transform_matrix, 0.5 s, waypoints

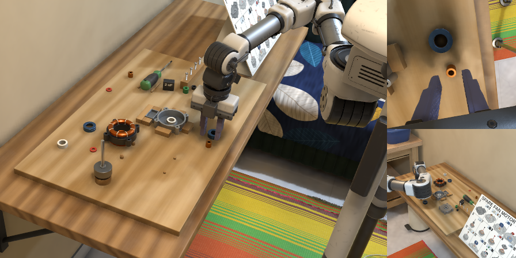R 538 72 65, 0 0 -100, -96 -26 0, 30. Base. Camera -33 1008 898, 44 -66 -60, -79 -61 9
matrix: 0.265 -0.964 0.001 0.538 -0.964 -0.265 -0.003 0.072 0.003 0.000 -1.000 0.065; gripper: 0.030
base: 0.000 0.000 0.000

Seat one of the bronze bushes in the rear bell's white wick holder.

matrix: 0.265 -0.964 0.000 0.538 -0.964 -0.265 -0.003 0.072 0.003 0.001 -1.000 0.043
